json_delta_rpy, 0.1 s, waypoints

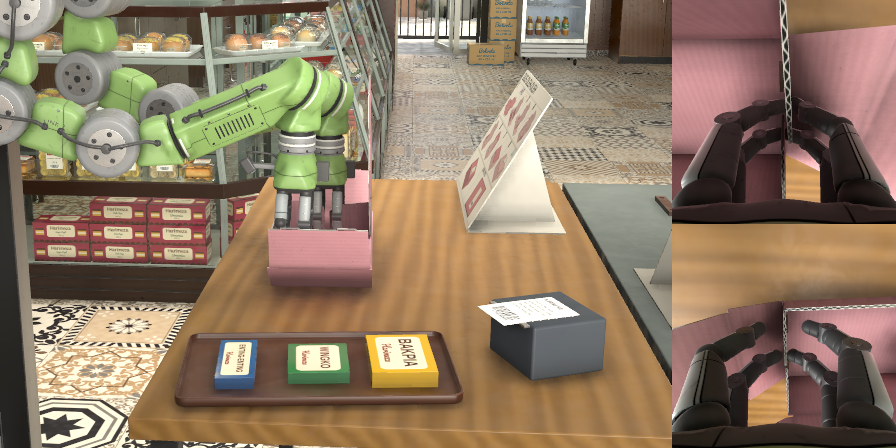R 478 -126 79, -4 1 -100, -1 100 1, 39, tips 18 -27 146, 18 28 147, -18 11 145, -18 -10 144. L 517 121 25, 1 -1 -100, 1 100 -1, 0, tips 19 11 147, 18 -3 139, -18 -7 139, -18 6 139. Base. Camera 651 -1790 571, -6 96 -27, 100 6 0

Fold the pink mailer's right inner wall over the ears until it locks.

{"right": {"position": {"x": 21.2, "y": -18.7, "z": 70.0}, "rotation": {"roll": 0.4, "pitch": -1.1, "yaw": 0.5}, "grip": 0.39, "thumb": {"thumb_x": 0.0, "thumb_y": -5.2, "thumb_z": 0.4}, "index": {"index_x": 0.0, "index_y": 4.1, "index_z": -1.0}, "middle": {"middle_x": 0.0, "middle_y": 19.6, "middle_z": 1.1}, "ring": {"ring_x": 0.0, "ring_y": -20.3, "ring_z": 2.2}}, "left": {"position": {"x": -0.5, "y": 0.6, "z": -6.9}, "rotation": {"roll": -0.1, "pitch": 0.3, "yaw": 0.5}, "thumb": {"thumb_x": -0.1, "thumb_y": -6.3, "thumb_z": -2.4}, "index": {"index_x": 0.0, "index_y": 15.0, "index_z": -9.5}, "middle": {"middle_x": 0.0, "middle_y": 15.7, "middle_z": -7.9}, "ring": {"ring_x": 0.0, "ring_y": -15.8, "ring_z": -8.0}}, "base": {"forward": 0.0, "left": -0.1, "turn_left": 0.0}}
